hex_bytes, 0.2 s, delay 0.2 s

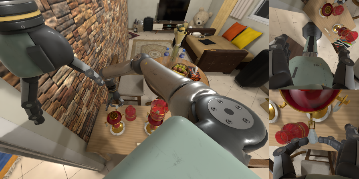R -143 695 440, 13 94 -31, -99 12 -2, 21, tips 0 -22 129, 23 82 143, 0 16 131, -23 83 143. L -155 189 156, 0 100 0, 78 0 63, 126, tips 0 76 145, 23 -74 147, 0 -74 147, -23 -74 147. Base. Camera 860, 0 74 67, 100 0 0

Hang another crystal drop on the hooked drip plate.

80780982A800800800F5F800800800800800800800800800800800800800800800800800800000800800800800800800800800800800800800800800800
